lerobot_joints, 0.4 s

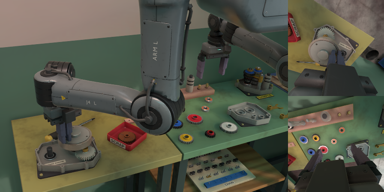R joints 0 -2 -1 101 -9 -101 10, 428 -221 156, 0 0 -100, 0 -100 0, 94. L joints -7 -6 42 99 -69 -90 -136, 301 384 90, 0 0 -100, -30 96 0, 8. Torso joints 646. Base. Camera -480 511 682, 78 -38 -50, -41 -91 5
{"right_j1.pos": -0.4, "right_j2.pos": -1.7, "right_j3.pos": -0.5, "right_j4.pos": 100.8, "right_j5.pos": -9.4, "right_j6.pos": -100.6, "right_j7.pos": 9.8, "right_grip.pos": 100, "left_j1.pos": -6.9, "left_j2.pos": -6.3, "left_j3.pos": 41.5, "left_j4.pos": 99.4, "left_j5.pos": -69.2, "left_j6.pos": -90.5, "left_j7.pos": -135.5, "left_grip.pos": 8, "t1.pos": 646.3, "forward.pos": 0.0, "left.pos": 0.0, "turn_left.pos": 0.0}

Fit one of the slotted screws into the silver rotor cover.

{"right_j1.pos": -0.4, "right_j2.pos": -1.7, "right_j3.pos": -0.5, "right_j4.pos": 100.8, "right_j5.pos": -9.4, "right_j6.pos": -100.5, "right_j7.pos": 9.8, "right_grip.pos": 100, "left_j1.pos": -6.5, "left_j2.pos": -6.8, "left_j3.pos": 42.1, "left_j4.pos": 99.7, "left_j5.pos": -69.5, "left_j6.pos": -90.9, "left_j7.pos": -135.8, "left_grip.pos": 15, "t1.pos": 646.4, "forward.pos": 0.0, "left.pos": 0.2, "turn_left.pos": 0.0}
